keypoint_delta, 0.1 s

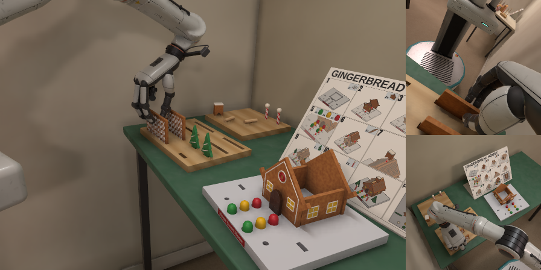R -139 312 935, 0 100 0, -84 0 -54, 19, tips 22 46 176, 34 87 178, 9 87 178, -14 57 94, -30 55 85. Base. Camera 1181, 1 37 93, 100 -3 0

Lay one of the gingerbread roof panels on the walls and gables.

R500504500505501503497501498t500501500i500500500m500500500r499500500l501500500 B500500500
